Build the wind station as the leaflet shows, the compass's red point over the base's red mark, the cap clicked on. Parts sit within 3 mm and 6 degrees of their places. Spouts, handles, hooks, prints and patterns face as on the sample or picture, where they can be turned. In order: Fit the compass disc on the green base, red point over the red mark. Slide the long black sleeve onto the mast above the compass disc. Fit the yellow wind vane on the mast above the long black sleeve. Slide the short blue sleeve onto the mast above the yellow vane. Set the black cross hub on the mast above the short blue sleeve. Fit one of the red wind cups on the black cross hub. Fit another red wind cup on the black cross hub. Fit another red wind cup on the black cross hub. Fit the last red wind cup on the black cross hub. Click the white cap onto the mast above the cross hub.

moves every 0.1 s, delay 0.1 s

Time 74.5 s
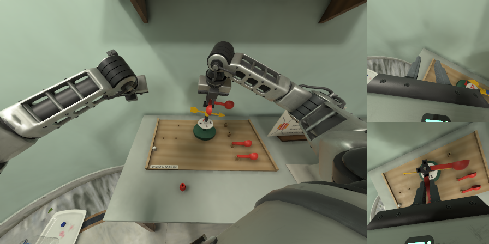C543 R529580362507593536598500481011e587554315 L451566359479565573596500527035e412547269 E474543

R499502504500504500500e497496503
R499502503500504500500e499492503
R500503502
R500505501
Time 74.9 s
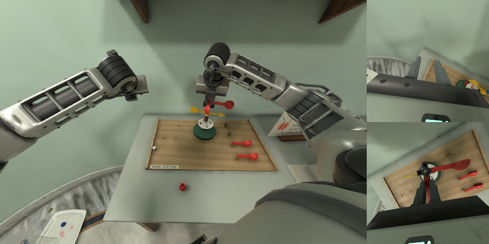C543 R528581363509593536597500474011e586552316 L451566359479565573596500527035e412547269 E474543

R500506500
R500505500
R500506500
R500507500
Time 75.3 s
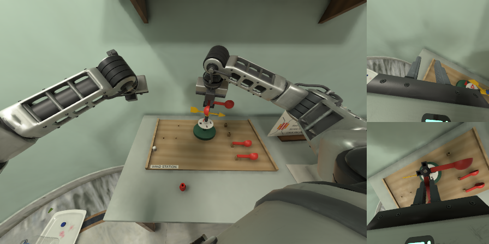C543 R528582363509593536597501474011e587553316 L451566359479565574596500527035e412547269 E474543

R500508500
R501509501499500500500
R501510501
R501511501
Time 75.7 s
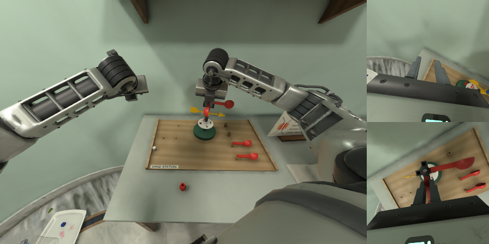C543 R528584363509593537597501474011e587553316 L451566359479564574596500527035e412547269 E474543

R500512501
R500512501
R501512501
R501512501
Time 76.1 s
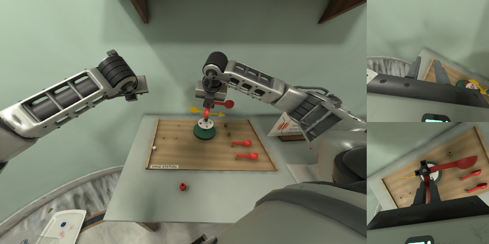C543 R528586363509592537597501474011e587554316 L451566359479564574596500527035e412547270 E474543

R501514501
R500501502500500500500
R501501501498500500500
hold
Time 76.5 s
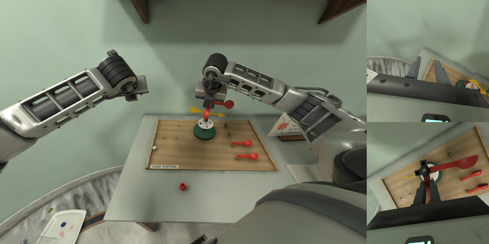C543 R528586363509592537597501474011e587554315 L451566359479565573596500527035e412547269 E474543

R500502501500500500500
hold
hold
R501500500499497500500
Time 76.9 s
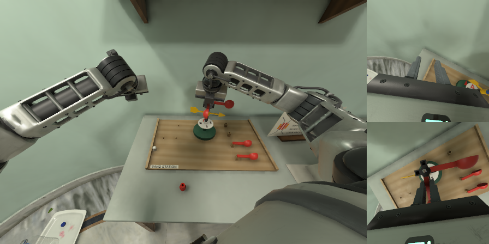C543 R528586363509593537597501474011e587554315 L451566359479565574596500527035e412547269 E474543

R502498500499493500500
R504498500500488500500
R505498500500485500500
R505499500500484500500
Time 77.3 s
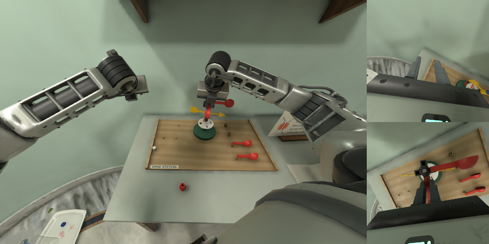C543 R529585363504593536599501487011e591552313 L451566359479565573596500527035e412547269 E474543

R505500500501483499500
R505500501501483499500
R505500501500483500500
R505500502500483500500
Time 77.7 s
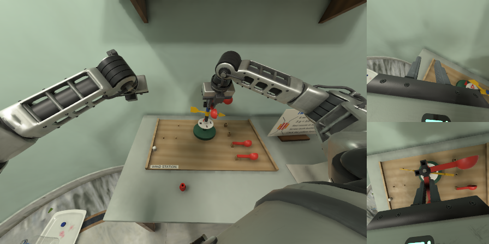C543 R531585363494593536599501514011e597550309 L451566359479565573596500527035e412547269 E474543

R505500502501483500500
R504500502501483500500
R504500502501483500500
R504500503500483500500
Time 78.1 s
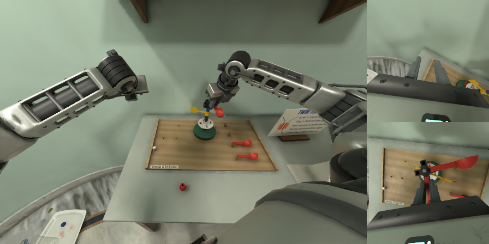C543 R533585363485593533592501539011e601547306 L451566359479565573596500527035e412547269 E474543

R504500503500483500500
R504500503501483500500
R504500503501483500500
R503500504501482500500
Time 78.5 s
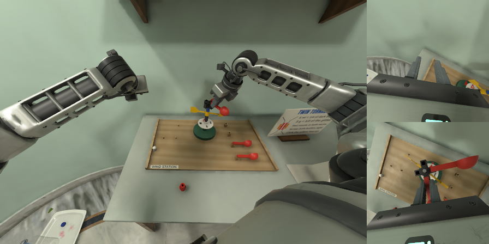C543 R535585364476593528578501562011e603546304 L451566359479565573596500527035e412547269 E474543

R503500504501482499500
R503500504501483500500
R503500504500483500500
R502500505500483500500
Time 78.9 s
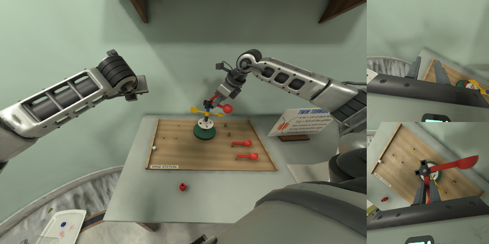C543 R537585366469593521558501581011e603546304 L451566359479565573596500527035e412547269 E474543

R502500505501483500500
R501500504501483500500
R501500505501483500500
R501500505500482500500
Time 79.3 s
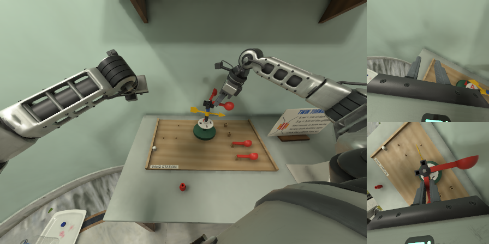C543 R538585368465593512535501594011e601547306 L451566359479565573596500527035e412547269 E474543

R501500505500482500500
R500500505501483500500
R500500505501483500500
R500500505500483501500
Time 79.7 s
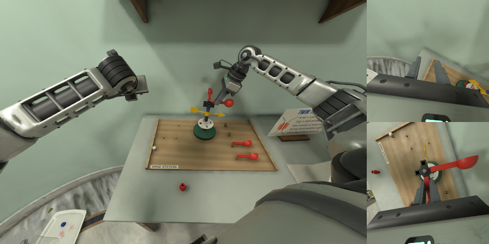C543 R538585370464593502508501600011e596549310 L451566359479565573596500527035e412547269 E474543

R499500504500484501500
R499501503501487500500
R499502502501490500500
R499502502500494500500
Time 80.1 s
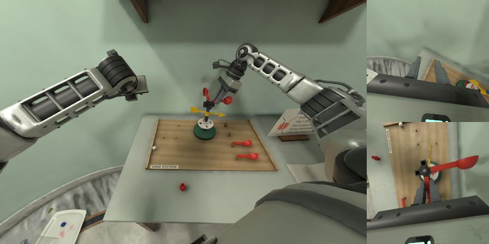C543 R538585372464593494486501599011e592550313 L451566359479565573596500527035e412547269 E474543

R499502501500497500500
hold
hold
hold
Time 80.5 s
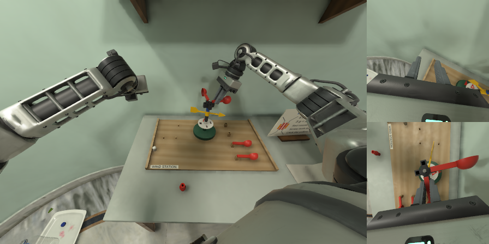C543 R538586372464593493482500598011e591550314 L451566359479565573596500527035e412547269 E474543

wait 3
Re497507500
Re494514500
Re492515501
Re492514501
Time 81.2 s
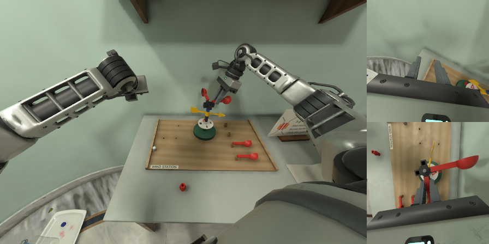C543 R538586372464593493482500598011e589554314 L451566359479565573596500527035e412547269 E474543

Re491515501
Re491514501
hold
hold
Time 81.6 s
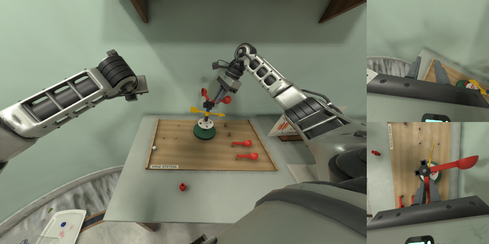C543 R538586372464593493482500598011e586559314 L451566359479565573596500527035e412547269 E474543

R500501500500500500517
hold
hold
R501494500
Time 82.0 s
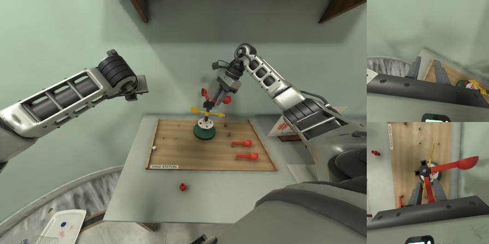C543 R538586372464593493481500598028e586559314 L451566359479565573596500527035e412547269 E474543

R502484500e502490503
R506477493500501502500e515482497
R513476480499503505500e530482485
R518485469499503507500
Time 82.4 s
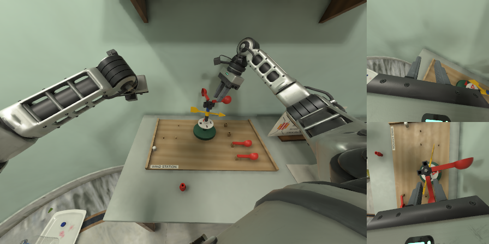C543 R540579370462592493483500598028e593553311 L451566359479565573596500527035e412547269 E474543

R520499464499504509500e549481459
R520509463498504510500e551461452
R520517465498503511500
R520525470499504511500e525433462
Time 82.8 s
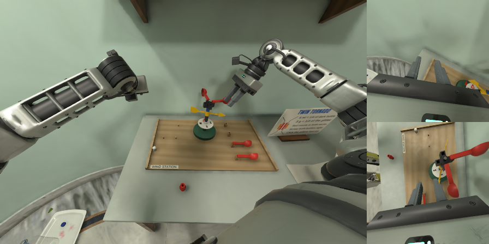C543 R549579354450586494488500599028e613537292 L451566359479565573596500527035e412547269 E474543

R521534477499505510500e510449475
R522540485499505510500
R520546491499504509500
R518548496500503507500
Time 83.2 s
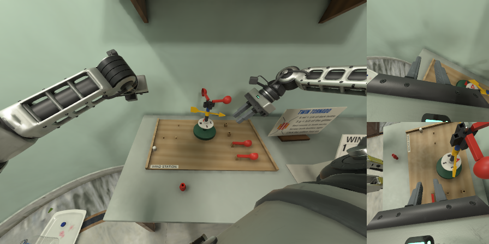C543 R558595345437577496495501600028e616524286 L451566359479565573596500527035e412547269 E474543

R516549499500503506500
R514546501500503506500
R511538501500502505500
R508529500500501504500
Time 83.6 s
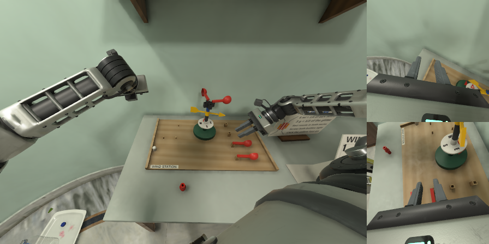C543 R565616345429571499500501600028e615534289 L451566359479565573596500527035e412547269 E474543

R505518500501501502500
R503509500
R501503500500501500500
hold
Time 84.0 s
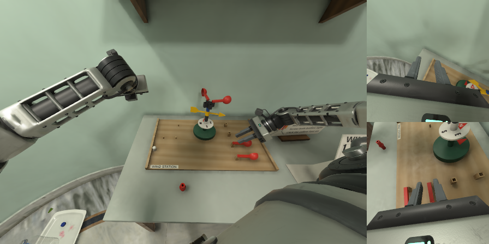C543 R567622345427568501501500600028e614538290 L451566359479565573596500527035e412547269 E474543

hold
R500500500
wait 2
R500507500
R501513500
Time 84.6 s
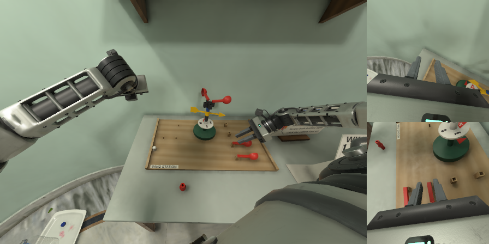C543 R567623345427568501501500600028e614539290 L451566359479565573596500527035e412547269 E474543

R501516500
R500515500500499500500
R500512500
R500508500
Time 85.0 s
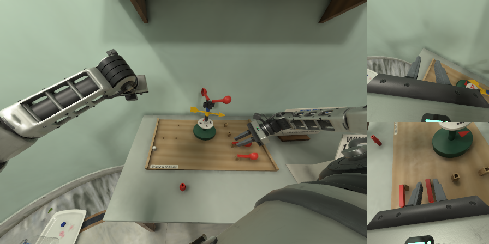C543 R567630345427568500500500600028e613544292 L451566359479565573596500527035e412547269 E474543

R500504500
hold
R500500500
hold
R500500500500500501472
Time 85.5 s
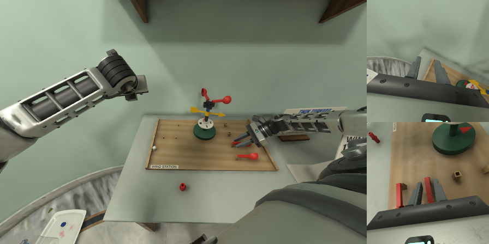C543 R567631345427568500500500600028e612545292 L451566359479565573596500527035e412547269 E474543

hold
hold
hold
R500498500
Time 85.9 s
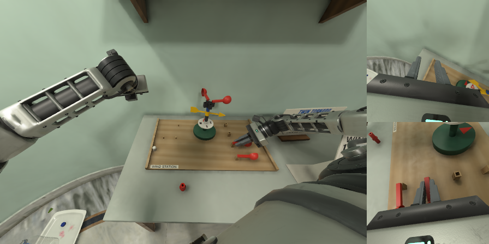C543 R567631345427568500500500600011e612545292 L451566359479565573596500527035e412547269 E474543

R500490500
R500480500500501500500
R498469501500502499500
R495462501500505499500
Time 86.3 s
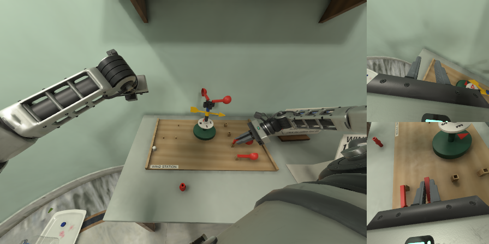C543 R566623345427568501502500600011e614538290 L451566359479565573596500527035e412547269 E474543

R491466502500510500500
R486474503500515500500
R484479504500517500500
R484480504500517500500
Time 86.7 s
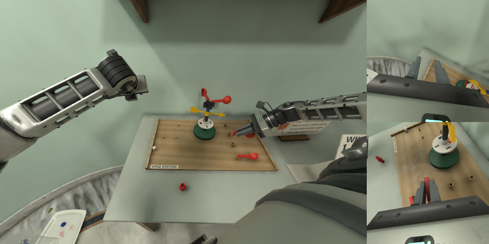C543 R561610346429569516522500597011e616525286 L451566359479565573596500527035e412547269 E474543

R485481504500517500500
R485481504499518500500
R485481504499518500500
R484480504500517499500
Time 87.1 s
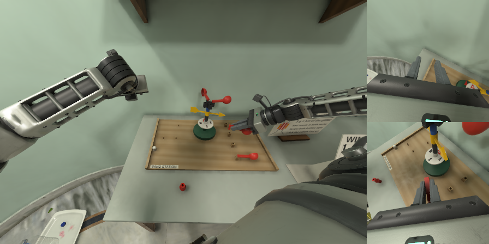C543 R554602348436569534548501588011e615515282 L451566359479565573596500527035e412547269 E474543

R484480504500517499500
R485480504500517500500
R485481504500517500500
R485481504500517500500
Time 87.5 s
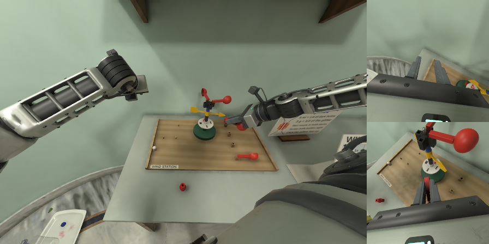C543 R547593350448570549569500572011e610504284 L451566359479565573596500527035e412547269 E474543

R485481504500517500500
R485481505500517500500
R485483507499517500500
R485485510499518500500
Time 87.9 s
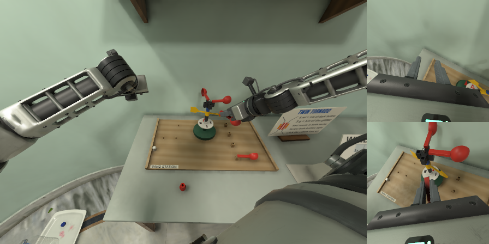C543 R541585351461570560584500554011e603495288 L451566359479565573596500527035e412547269 E474543

R485487512500517499500
R485489514500517499500e470486519
R486492515500515500500e477495518
R489495515500512501500e484500515
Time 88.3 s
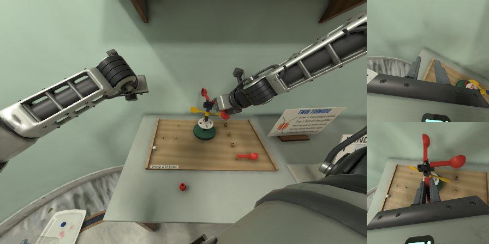C543 R534580358481571568596500528011e587487298 L451566359479565573596500527035e412547269 E474543

R493497511500508501500e491503511
R496499507500505500500e497504507
R498500504e501506504
R499500502500501500500e504505502
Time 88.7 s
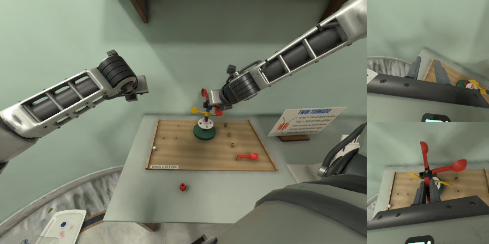C543 R532579361486571569598500519011e584489301 L451566359479565573596500527035e412547269 E474543

Re504503501
hold
hold
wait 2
R500500502
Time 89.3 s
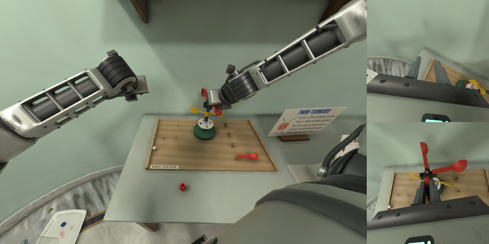C543 R532580361487571569598500519011e585490301 L451566359479565573596500527035e412547269 E474543

R500501504e503504501
R500501505e505507502
R500502505e505507503
R500502504499501500500e503507503
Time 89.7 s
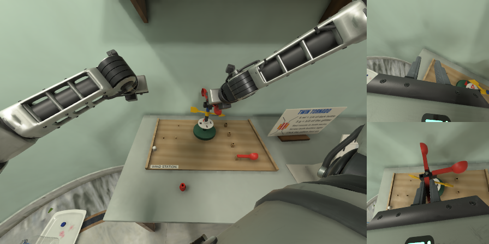C543 R532580363487571569598500519011e587492302 L451566359479565573596500527035e412547269 E474543

R500504502e502506503
R500505501500500500500e501505504
R500505501
R500506500
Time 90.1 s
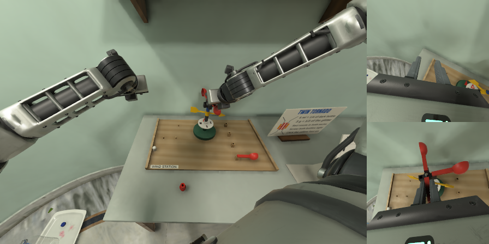C543 R532582364487571569598500518011e587494304 L451566359479565574596500527035e412547269 E474543

R500507501
R500508501
R501509501
R501510501
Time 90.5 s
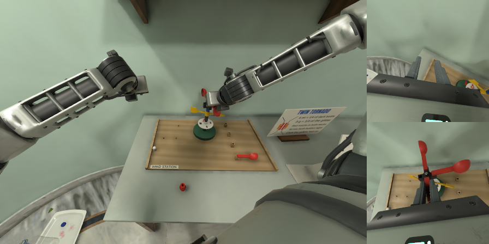C543 R532583364487571569598500518011e588496305 L451566359479564574596500527035e412547269 E474543

R501511501
R501511501
R501511501
R500511501
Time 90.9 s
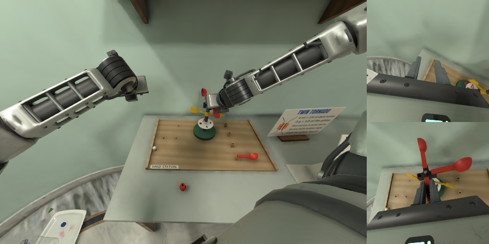C543 R532585364487570570598500518011e588498307 L451566359479564574596500527035e412547269 E474543

R500512501
R500501501498500500500
hold
hold
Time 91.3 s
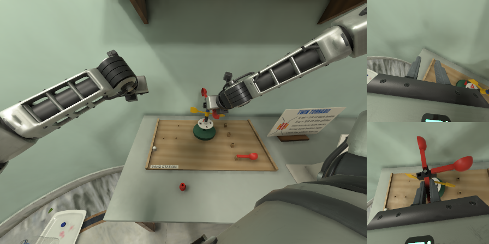C543 R532586364487571569598500518011e588497306 L451567359479565573596500527035e412547269 E474543

R500501501
hold
hold
R501499501500497500500
